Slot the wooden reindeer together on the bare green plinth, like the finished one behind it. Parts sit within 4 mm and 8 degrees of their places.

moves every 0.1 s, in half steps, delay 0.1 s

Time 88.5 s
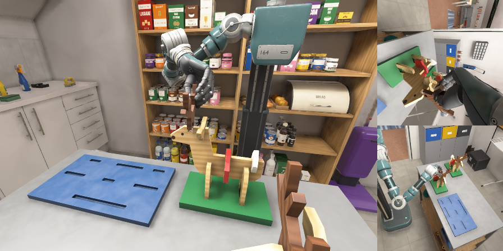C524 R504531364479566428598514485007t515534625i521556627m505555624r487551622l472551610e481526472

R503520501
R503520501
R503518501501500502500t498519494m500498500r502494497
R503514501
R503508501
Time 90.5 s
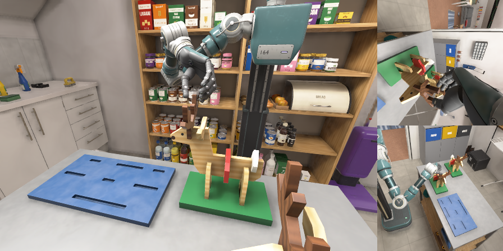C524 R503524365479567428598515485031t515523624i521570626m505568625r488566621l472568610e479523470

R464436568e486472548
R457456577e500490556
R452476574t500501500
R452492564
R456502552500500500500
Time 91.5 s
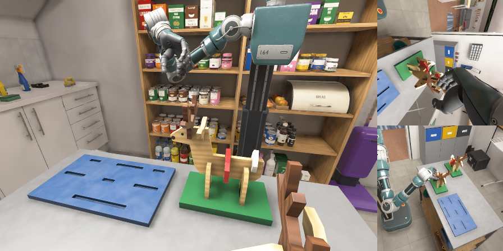C524 R486513388480566428598514485033t515523624i521571626m505571625r488572621l472574610e481523487

hold
hold
hold
hold
hold
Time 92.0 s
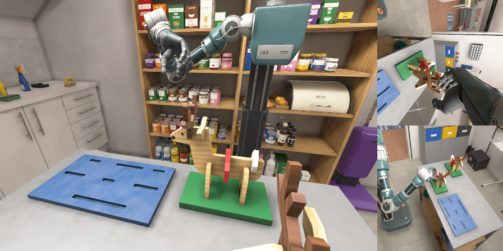C524 R486513388479566428598515485033t515523624i521571626m505571625r488572621l472574610e481523487

hold
hold
hold
hold
hold
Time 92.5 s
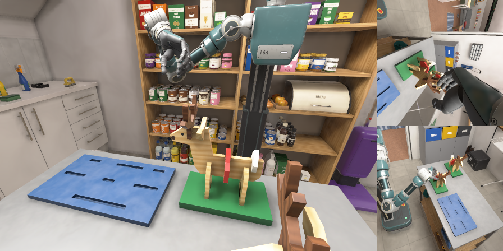C524 R486513388479566428598515485033t515523624i521571626m505571625r488572621l472574610e481523487

done
